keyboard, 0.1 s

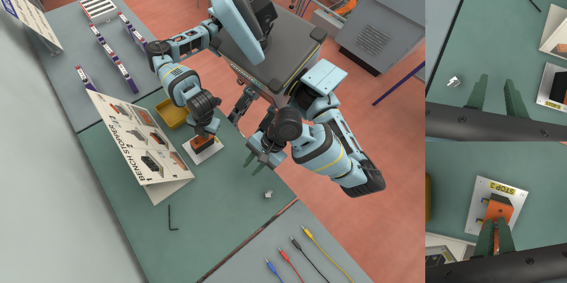R -41 712 359, 1 100 -1, 92 -1 -40, 9. L 119 638 196, -34 89 -30, -67 -1 74, 28. Base. Camera 810, -1 91 42, 100 1 0

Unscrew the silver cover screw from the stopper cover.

R> q11 x9
